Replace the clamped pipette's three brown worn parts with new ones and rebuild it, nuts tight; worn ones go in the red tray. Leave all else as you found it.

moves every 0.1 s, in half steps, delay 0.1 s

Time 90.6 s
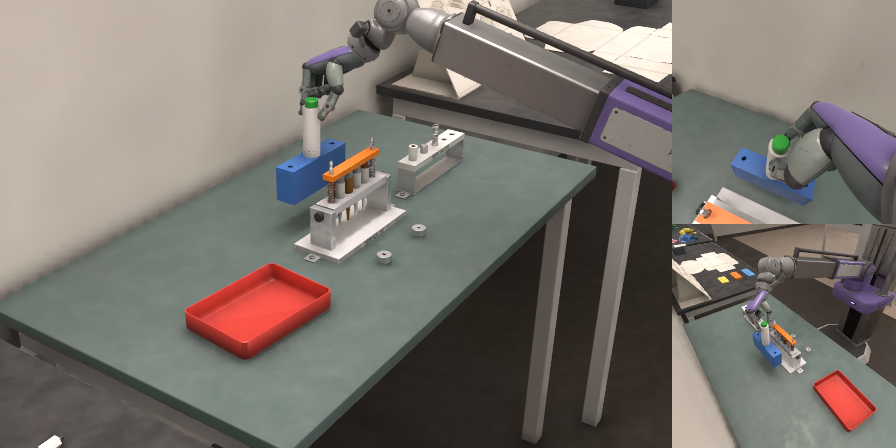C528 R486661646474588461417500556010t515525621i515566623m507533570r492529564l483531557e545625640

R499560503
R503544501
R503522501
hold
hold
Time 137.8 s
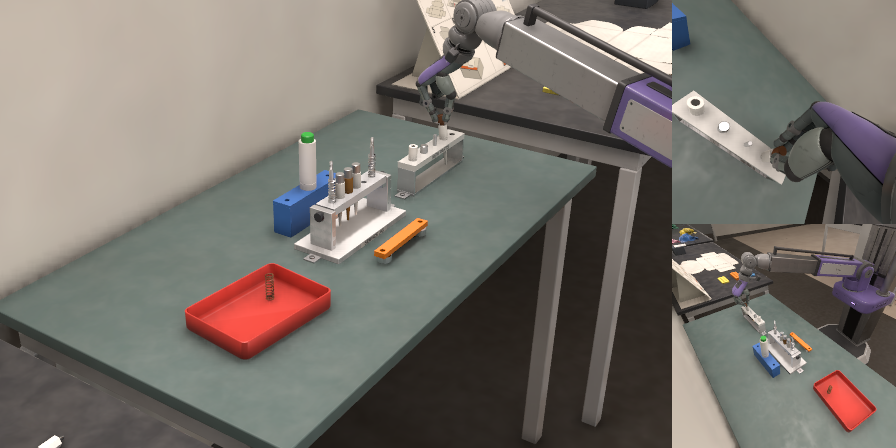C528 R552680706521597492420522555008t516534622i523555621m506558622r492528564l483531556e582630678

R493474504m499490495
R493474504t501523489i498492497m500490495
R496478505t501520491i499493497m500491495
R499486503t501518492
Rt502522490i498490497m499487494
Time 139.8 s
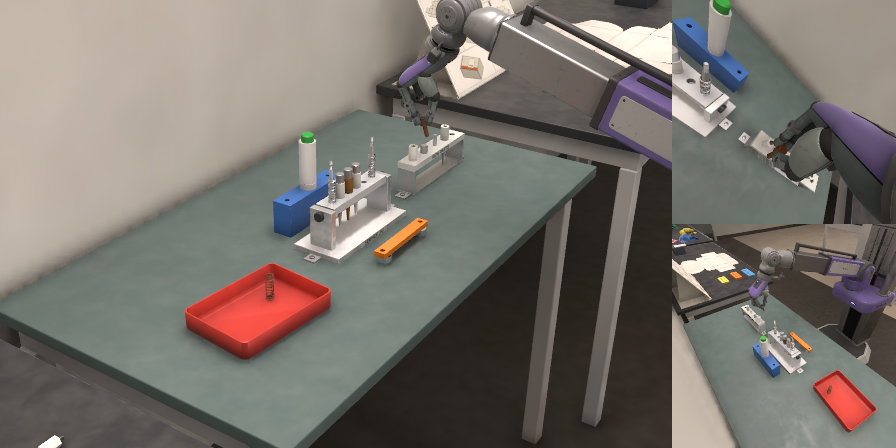C528 R538670666522597496420521556006t515536622i524556621m507559623r492528564l483531556e571622642

R461510391502500499500t503524489i498491497
R457512391502498499500t502520491i498494498m499489495
R454514390502498499500t502517493i498495499m499490496
R453514393502500499500t501514494i499497499m499492496
R453514393502500499500t501513495i499497499m499492497
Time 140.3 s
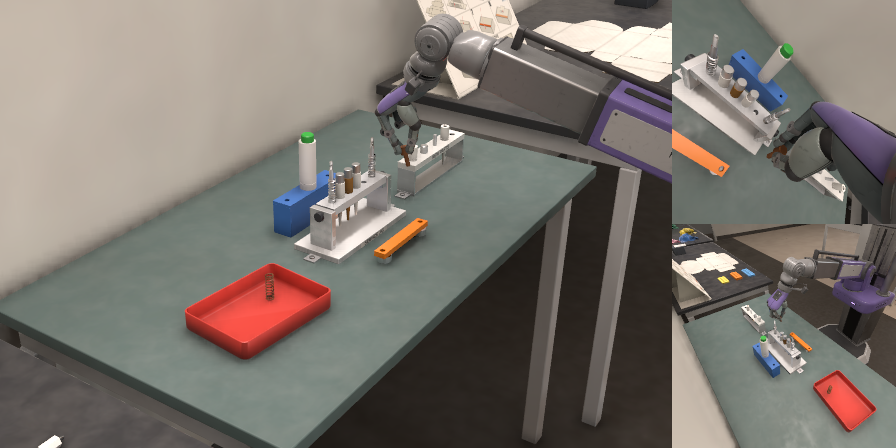C528 R527674639524597498420521556007t515536622i523556621m507560623r492528564l483531556e562626617

R449514393502500499500m499492496
R448516396502500499500t502516494i499495499m499490496
R444518396502500499500t502518492i499494498m499489495
R443518399502498499500t503520492i499493498
R441518400502498499500t502519492
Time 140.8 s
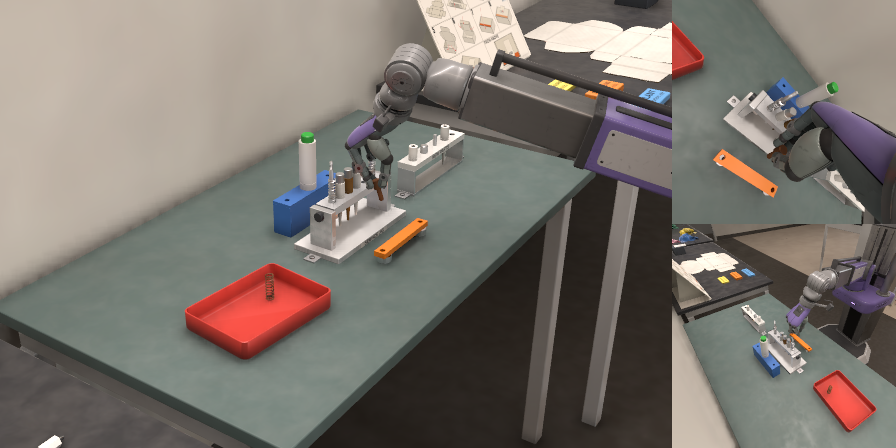C528 R513679612525597501420520556007t515536622i524556621m506559623r492528564l483531556e548630593

R441518403503500501500t502520491m500488494
R439520404503500501500t502519492i498493498m500489495
R436520403t502517493i498494498
R435520406502500499500t501516494i498495499m499491496
R434520407502500499500t501515494
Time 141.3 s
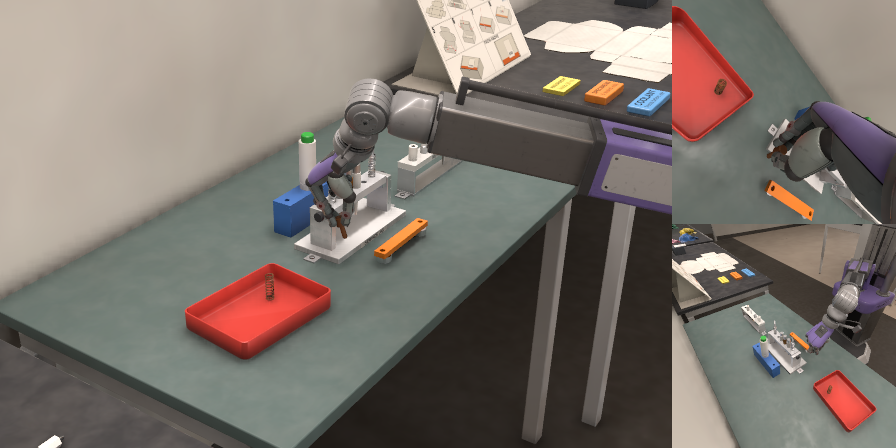C528 R496684588526597503420520556007t516536622i524556621m507559623r492528564l483531556e533634571

R432520408i499496499
R433518414500498500500i499495499
R440518422502498499500t502517493m499490495
R452516438
R468510458
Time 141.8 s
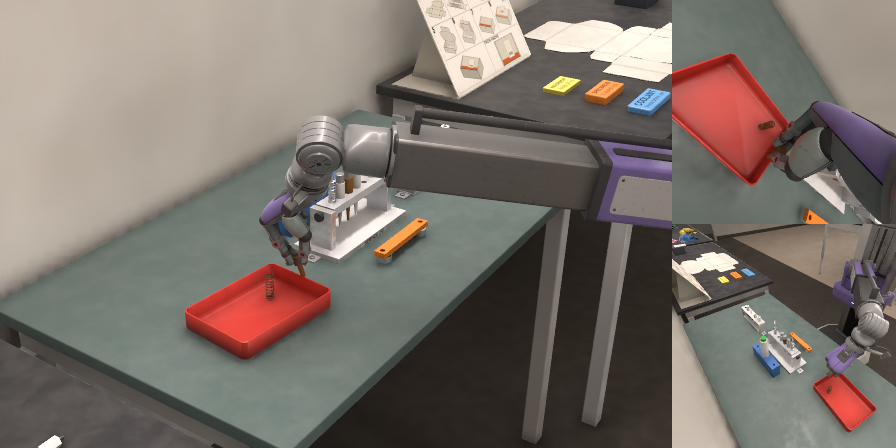C528 R480690567528596505420520556007t516536622i524556621m506559622r492528564l483531556e516638553

R485502479
R496498493
Rt502518492i498494498
hold
Rm500490495
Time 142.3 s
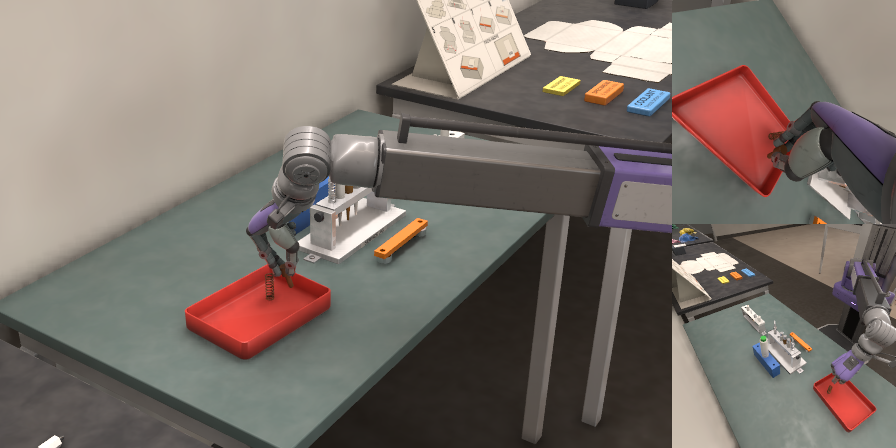C528 R478690564527596505420520556007t516536622i523557622m506559622r492528564l483531556e514639550

Rt502523490i498490497m500487494
Rt502524488i498489496m499486493
hold
R504496502
Rm501486493
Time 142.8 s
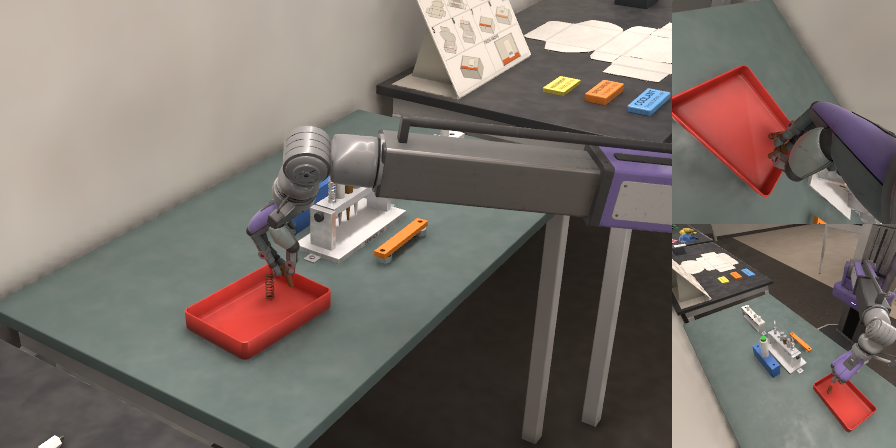C528 R478690564527596505420520556005t515538621i523556621m504559622r492528564l483531556e514639550

Rm501485493
hold
hold
R500518500
R500538500
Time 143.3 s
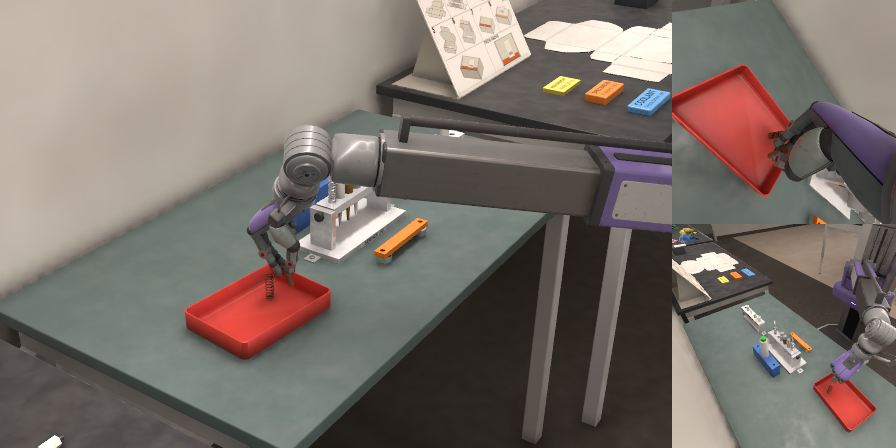C528 R478690564527596505420520556005t515538621i523556621m504559622r492528564l483531556e514639551

R502548499
R503542501501502502500
R503524501
hold
hold
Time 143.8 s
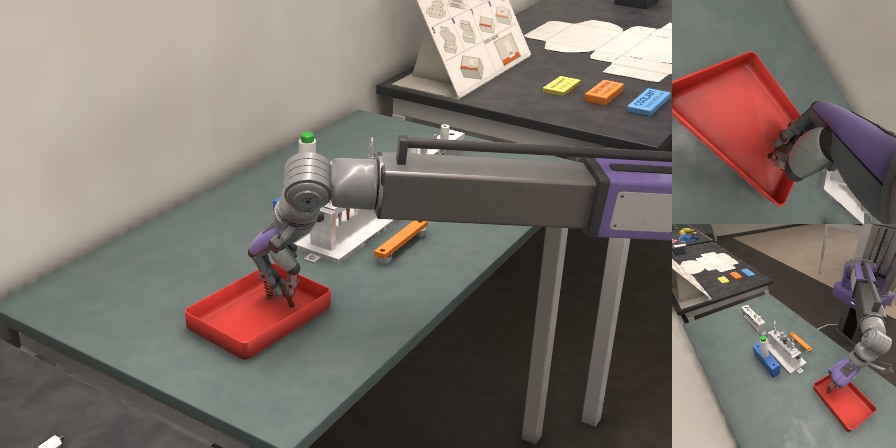C528 R478700564527596505420519557005t515538621i523556621m504559622r492528564l483531556e514648550

Rt501523489m501485492
hold
Rt500512495i499494498m501492496r500500499
Rt500501500i499500500m499499500r500500501
Rt501500500i500501500m499500500r499500500
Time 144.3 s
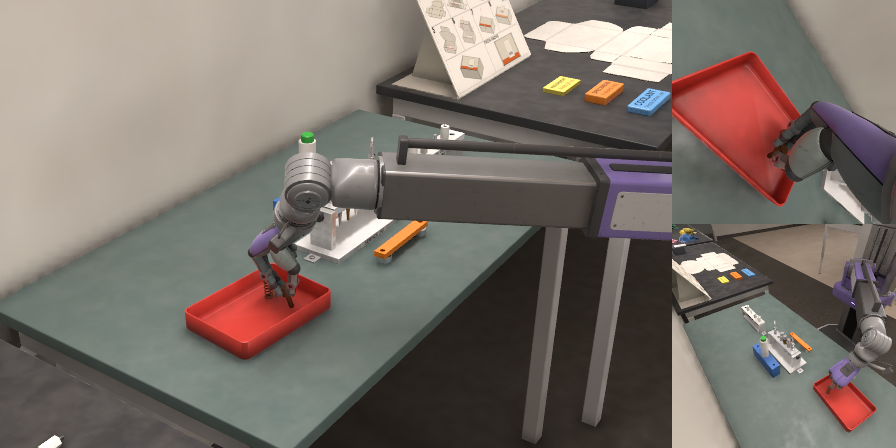C528 R478700564527596505420519557007t515536622i523556621m506560623r492528564l483531556e514648550

Rt501500500i500501500m499500500r500500499
Rt501500499i500501500m499500499r500500499
Ri500501500m499501499
Rt500496499i500505500m499505499r500500501l500500501
Rt500491500i500511501m501507500r499501506l499500505
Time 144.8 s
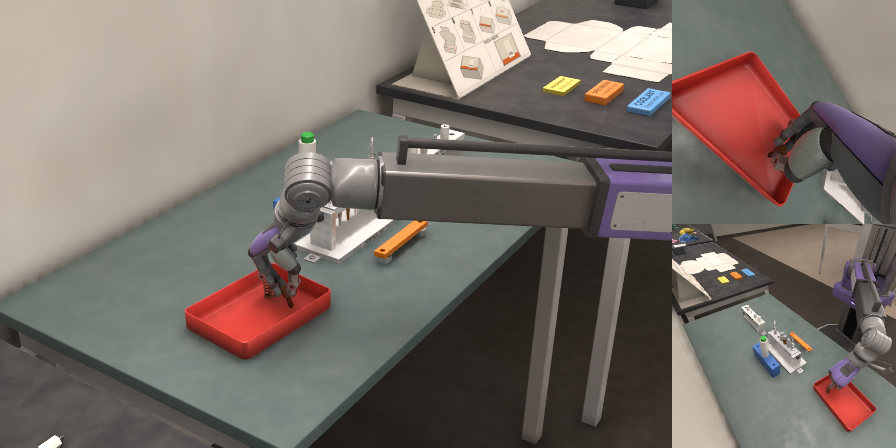C528 R478700564527596505420519557011t516535621i523559622m504562622r492528565l483531556e514648550

Rt499493501l500499507
Rm502502501r499502510l499501507
Rl500501504
Rr500502505l500501503
Rr500501503l500501506
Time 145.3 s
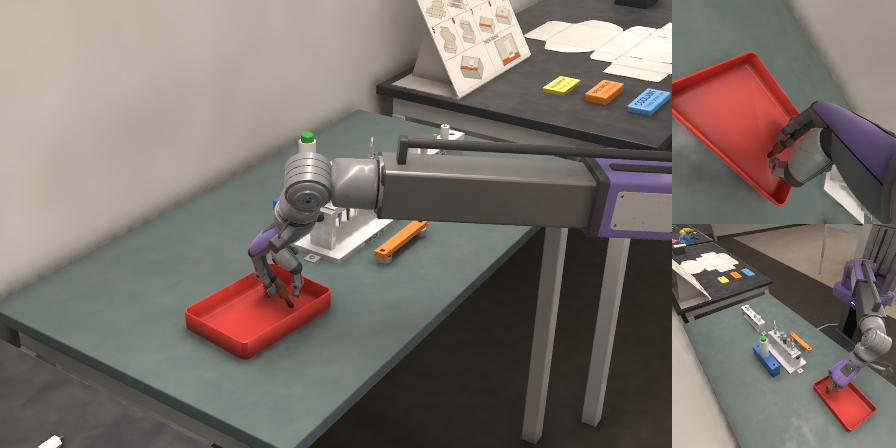C528 R478700564527596505420519557027t515527622i523569623m506567623r491530576l482531564e514648550

Rr500501502l500501506
R503486501
R503466501
R516452516500502500500
R541452543499506503500
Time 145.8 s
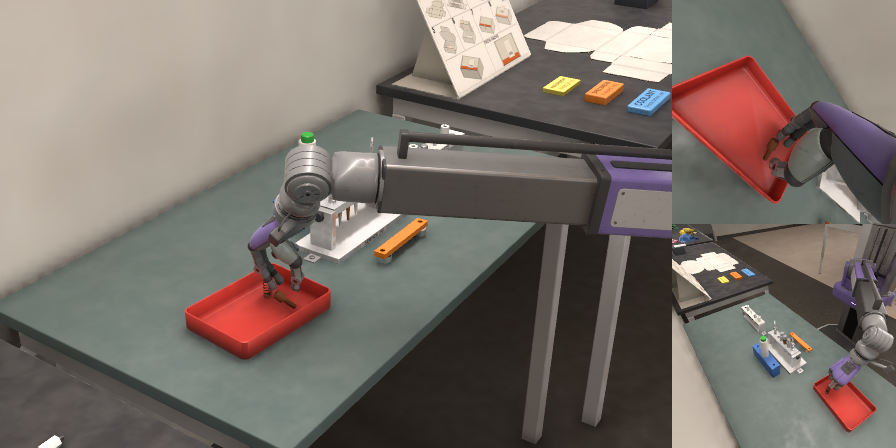C528 R479695565527596505420519557027t515527622i523569623m506567623r491531578l482532570e515643551

R563458567501512506500i500499500
R573464580501514506500i500498500
R572470583501514506500
R574472586501516506500
R571476586502516508500
